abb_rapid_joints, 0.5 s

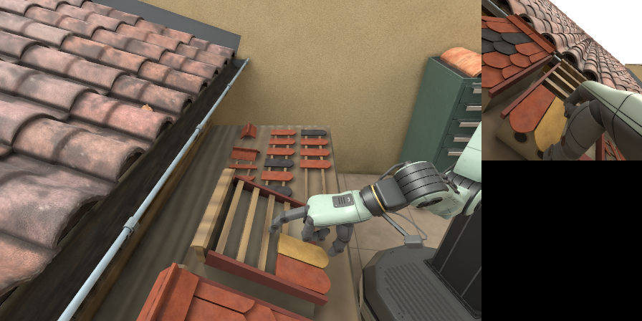R joints -22 17 112 -35 -82 31, 679 121 951, 31 -13 -94, 89 -31 34, 82, tips 20 -2 148, 27 50 77, 5 148 145, -13 45 71. Torso joints 604. Base. Camera 862 491 1468, -10 -83 -55, -98 18 -10
MoveAbsJ [-22.5,17.1,111.8,-35.0,-82.2,30.8], vmax, fine, tool0;
g_MoveTo 81.6;
Set_thumb [19.5,-1.5,148.4];
Set_index [27.4,50.0,76.5];
Set_middle [5.2,148.3,145.4];
Set_ring [-13.2,45.2,70.6];
Set_torso [604.1];
Set_base [0.0,0.0,0.0];

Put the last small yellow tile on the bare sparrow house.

MoveAbsJ [-8.4,24.3,117.7,-21.8,-95.3,16.0], vmax, fine, tool0;
g_MoveTo 81.9;
Set_thumb [19.8,-1.2,148.4];
Set_index [27.5,50.1,76.8];
Set_middle [5.2,148.7,145.3];
Set_ring [-13.1,44.7,71.0];
